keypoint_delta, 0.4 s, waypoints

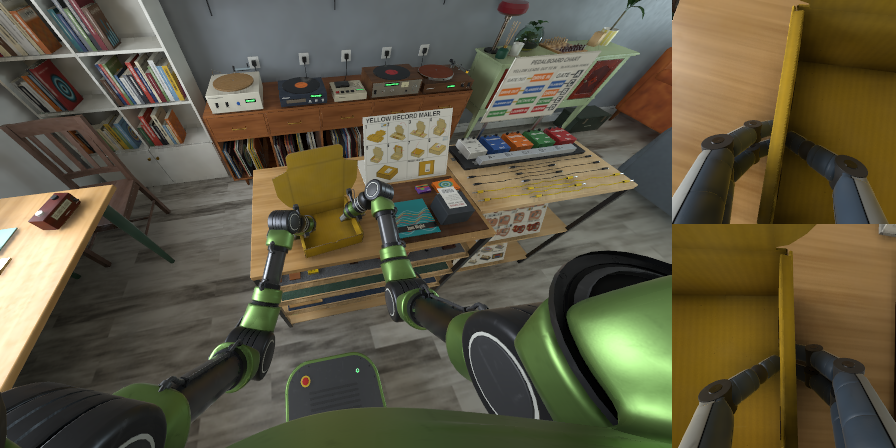R 65 752 581, -6 92 38, 92 -10 37, 3, tips 0 -10 142, 12 11 145, -12 9 144. L -140 752 497, -23 92 32, 92 10 38, 3, tips 0 8 141, 12 -12 144, -12 -13 144. Base. Head -10 54. Camera 774, 0 81 59, 100 0 0

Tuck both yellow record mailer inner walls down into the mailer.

R494502498512500506504499503t500517491i500477488m500484492 L506503503488500494496499497t500484492i500521490m500519491 B500500500
